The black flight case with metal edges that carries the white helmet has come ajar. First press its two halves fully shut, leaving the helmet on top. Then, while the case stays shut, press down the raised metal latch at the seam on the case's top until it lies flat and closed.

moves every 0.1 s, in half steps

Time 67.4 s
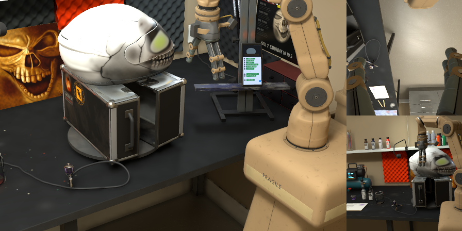C527 R522640590500600500557500418106t500437622i510562623m490562623e573596585

R497500500
R497508509504498501500t500506500i500494500m500494500
R493520521511496506500t500511500i500489500m500489500
R490534535516490510500t500509503i500493502m500493502
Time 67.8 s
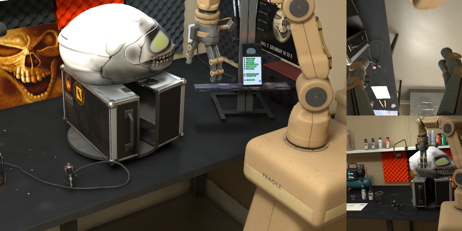C527 R521643593496600506559507420096t500444623i510554624m490554624e574596585

R489544548521486513500t500499499i500501499m500501499
R489546554527484515500t500500499i500498499m500498499
R489548554527484515500i500498499m500498499
R489548557526482517500t500503499i500497499m500497499
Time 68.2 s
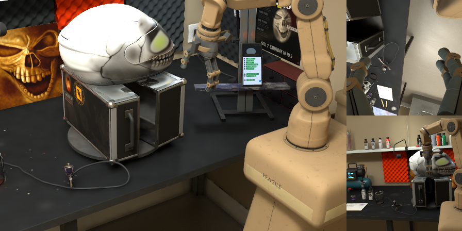C527 R519654606484596523566527431093t500445622i510553623m490553623e579594585

R489548559526480517500t500510501i500493501m500493501
R491546561524480515500t500524502i500482502m500482502
R491544564524480515500t500503501i500497501m500497501
R492544568523480517500t500493499i500505499m500505499
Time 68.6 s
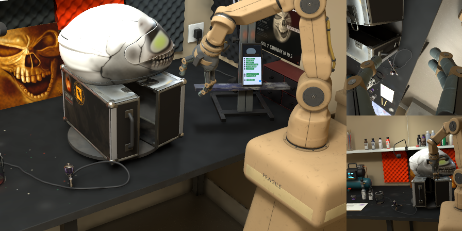C527 R517664620468588535572547448071t500458624i510543625m490543625e582594586

R493544572521478515500
R495542574520476514500
R495540576519474515500
R495536574516472515500
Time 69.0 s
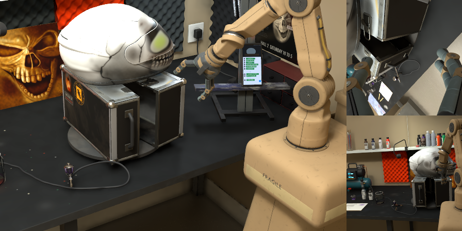C527 R515673636451578539573561469089t500447623i510551623m490551623e578595591

R496532566509472514500
R498528565506472514500
R499526566506472514500
R501526565504472516500
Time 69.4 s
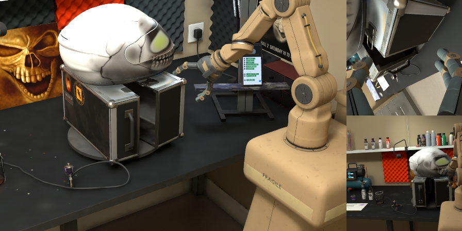C527 R515680650435570529570570488090t500447623i510551623m490551623e574600604

R499526564504470516500
R500526562504470516500
R499528561504470516500
R496528552506474514500
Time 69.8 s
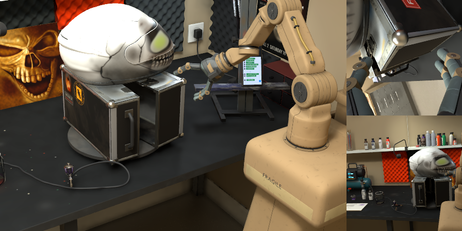C527 R515686663422561513562578505090t500447623i510551623m490551623e574611621

R495522540506480511500
R496514524504488507500
R499506510
R499502501
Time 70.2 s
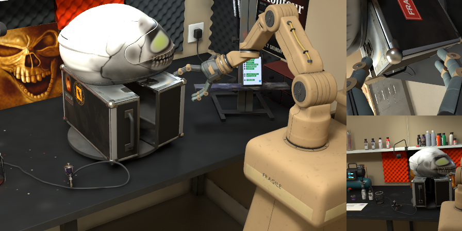C527 R514689668419557508558581512090t500447623i510551623m490551623e574618628

R497500500
R497500500500500500500
hold
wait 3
R497500497
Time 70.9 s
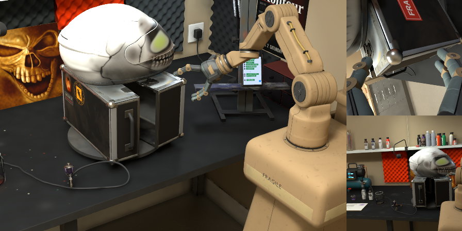C527 R514689668419557508558581512090t500447623i510551623m490551623e574619628

hold
hold
hold
R486496500
R475494500
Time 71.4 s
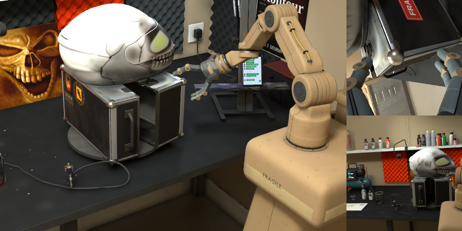C527 R513688668419557508558581512090t500447623i510551623m490551623e573619628

R470496499
R469498497
R475500497
R479500496500502500500
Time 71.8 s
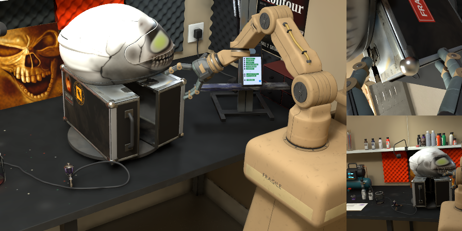C527 R507688668419558508558580512091t500447623i510553623m490553623e570620627

R477500489500504500500
R473502479501508501500i500497501
R471504472500510503500i500494502m500495502
R470504471500510503500i500492502m500493502
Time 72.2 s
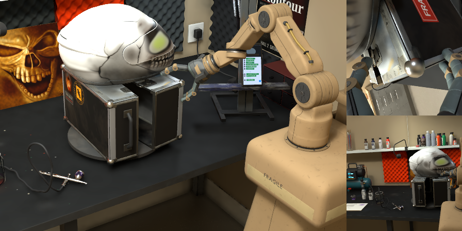C527 R503687664420558513559580508096t500447622i510557622m490557622e568617624

R469504472500512503500i500491502m500492502
R470504473500510503500i500490503m500491503
R470502476500508503500i500489503m500490503
R472502480500508503500i500489503m500490502
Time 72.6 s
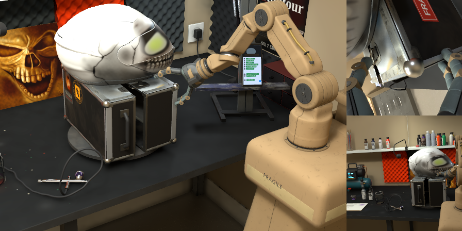C527 R499688658422559520560580503095t500447622i510556622m490556622e564614619

R473502485500508503500i500488503m500489502
R477502489501506504500i500488503
R479500493501504504500m500489502
R482500496i500488502
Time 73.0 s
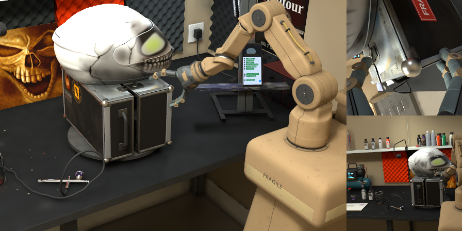C527 R496688654423559524560580499092t500447623i510554623m490554623e562614616

R483500500
Ri500492501m500490501
R487500504501500504500
hold
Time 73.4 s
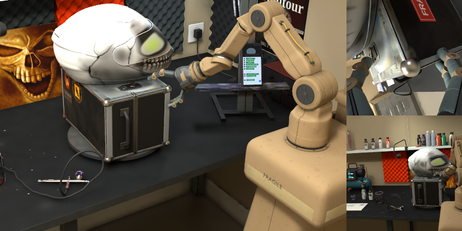C527 R495688654423559524560580499090t500447623i510551623m490552623e561614616

R489500503m500490502
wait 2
Rm500489502
R492500503
R507500499
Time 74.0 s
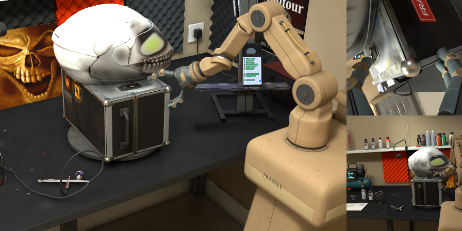C527 R495688654423559524560580499090t500447623i510551623m490552623e561614616

R521498493501500501500m500489502
R530488484499506496500i500495501
R532476479496512490500i500502500m500504500
R524474470493518484500i500506499m500508499
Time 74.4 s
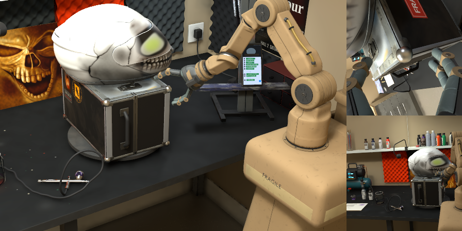C527 R501685651426561527563578495082t500447623i510545624m490543625e565608612

R508476466490524479500i500507499m500509499
R481482470490526479500
R456488476491528480500m500503499
R440492478491530480500
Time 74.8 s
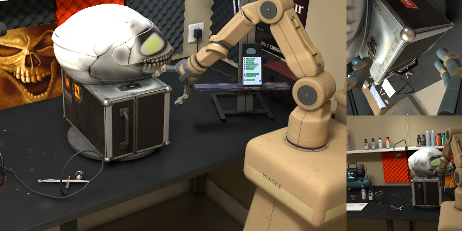C527 R498681645443574536571567476090t500447623i510551624m490551624e563604603

R435494478496528482500
R446496481497524486500
R463498486497518492500
R482498493499510496500
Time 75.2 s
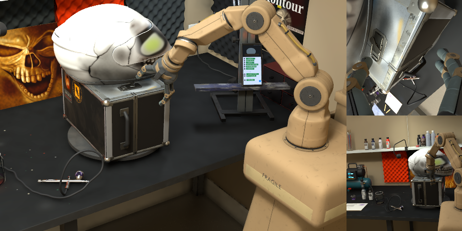C527 R487680641459581542572557461090t500447622i510551624m490552623e554610599

hold
hold
hold
hold
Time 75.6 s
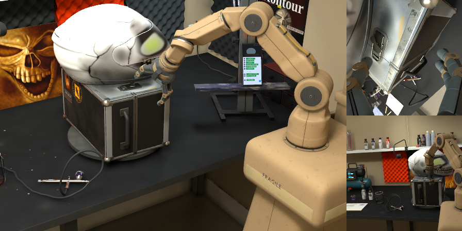C527 R486680641459581543572557460090t500447622i510551624m490552623e553611599

R500502500
hold
hold
R487514507
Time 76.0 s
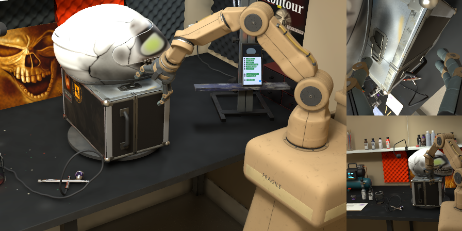C527 R486681641459581543572557460090t500447622i510551624m490552623e553611599

R476530513
R477532511
R486526509
R494522503
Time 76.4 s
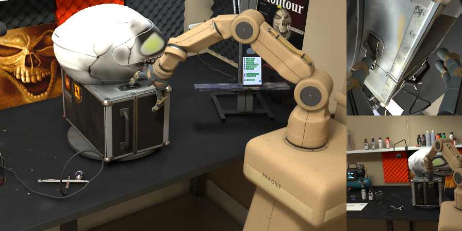C527 R482687644460581543572557460090t500447622i510551624m490552623e549616601

R500522497
R504520496t500501500
R504522496499498499500
R500518497t500508502
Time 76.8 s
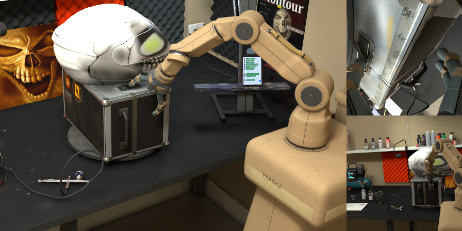C527 R483690643458580543571558461099t500438620i510551624m490552623e548617601

Rt500512503
Rt500515504
R499512501497502497500t500516504
R493512501496508499500t500518504
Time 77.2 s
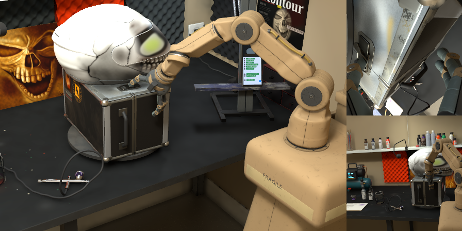C527 R482690643457580543570559460098t500439620i510551624m490552623e548617601

R487512502494516500500t500519504
R486514503492518500500t500520504
R484516504490520501500t500519504
R484518504490520501500t500519503
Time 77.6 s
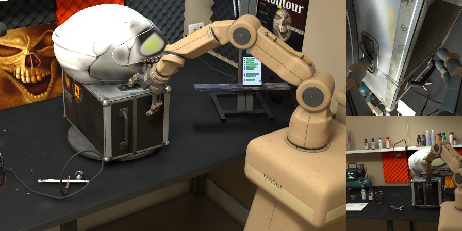C527 R479689643459579546560561449093t500445621i510551624m490552623e546620601

R487518502490518499500t500518503
R489520500490518499500t500518503
R489520500489520500500
R487520502489520500500
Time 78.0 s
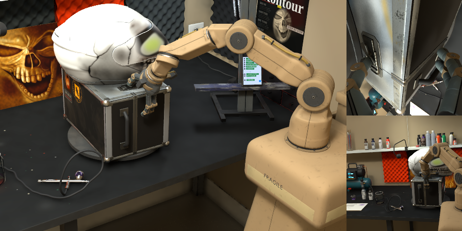C527 R477689643462579548549562439091t500446621i510551624m490552623e544623600

R487520502489518500500t500518503
R487522502489518500500
R487522502489518500500t500518504
R489520503489518500500
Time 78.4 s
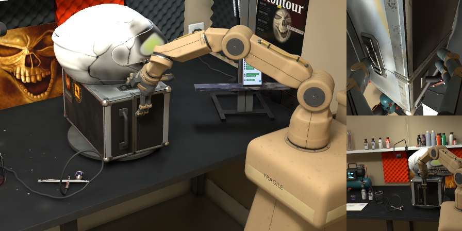C527 R475689642464578551537562431091t500447622i510551624m490552623e542627599

R487520504487518502500
R489522506487518502500
R490522504489518500500t500518503
R493522504
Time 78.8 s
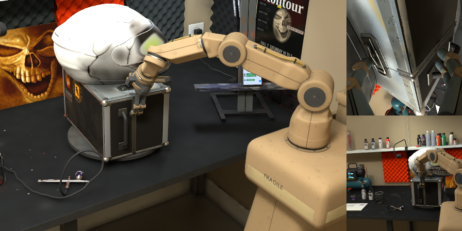C527 R473688642467578553525561425090t500447623i510551624m490552623e540631599

R497522506490504496500
R499512507
R500500506
R500494503t500515502
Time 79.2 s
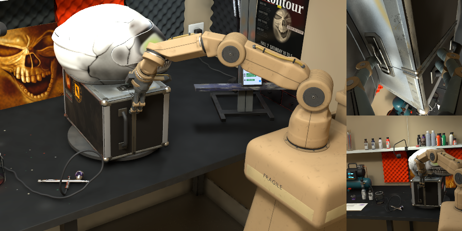C527 R472687643468579552525560424084t500454624i510551624m490552623e540631599

R501490499t500511501
R507486490t500508500
R513484482t500504500
R520482474499498496500t500497499
